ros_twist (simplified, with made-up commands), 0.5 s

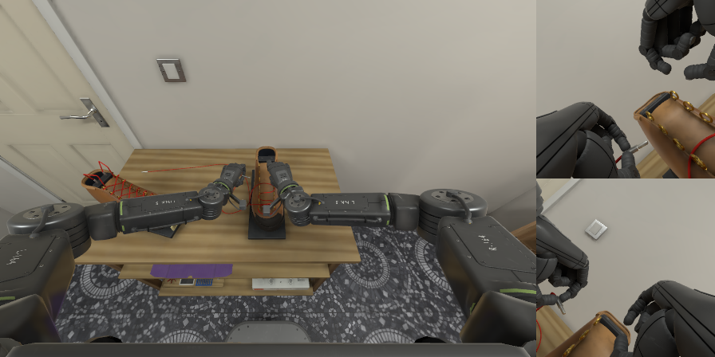R 569 -6 214, 63 23 -74, 71 22 67, 6, tips 15 26 90, 15 53 92, 5 37 63, -8 34 55, -18 32 50. L 591 89 178, 55 -23 -81, -79 17 -58, 0, tips 15 -31 90, 16 -45 92, 5 -38 54, -8 -35 48, -18 -35 44. Base. Head 0 50. Camera 131 1 715, 64 0 -77, 0 -100 0

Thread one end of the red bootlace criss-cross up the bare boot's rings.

right_twist: {linear: {x: 0.024, y: 0.032, z: -0.071}, angular: {x: 0.29, y: -0.25, z: -0.07}}
right_gripper: {position: 0.006}
right_thumb: {thumb_x: 0.000, thumb_y: 0.000, thumb_z: 0.000}
right_index: {index_x: 0.000, index_y: 0.000, index_z: 0.000}
right_middle: {middle_x: 0.000, middle_y: 0.000, middle_z: 0.000}
right_ring: {ring_x: 0.000, ring_y: 0.000, ring_z: 0.000}
right_little: {little_x: 0.000, little_y: 0.000, little_z: 0.000}
left_twist: {linear: {x: 0.025, y: -0.024, z: -0.061}, angular: {x: -0.33, y: 0.20, z: 0.08}}
left_gripper: {position: 0.000}
left_thumb: {thumb_x: 0.000, thumb_y: 0.000, thumb_z: 0.000}
left_index: {index_x: 0.000, index_y: 0.000, index_z: 0.000}
left_middle: {middle_x: 0.000, middle_y: 0.000, middle_z: 0.000}
left_ring: {ring_x: 0.000, ring_y: 0.000, ring_z: 0.000}
left_little: {little_x: 0.000, little_y: 0.000, little_z: 0.000}
cmd_vel: {linear: {x: 0.000, y: 0.000}, angular: {z: 0.000}}
head: {pan: 0.00, tilt: 0.00}
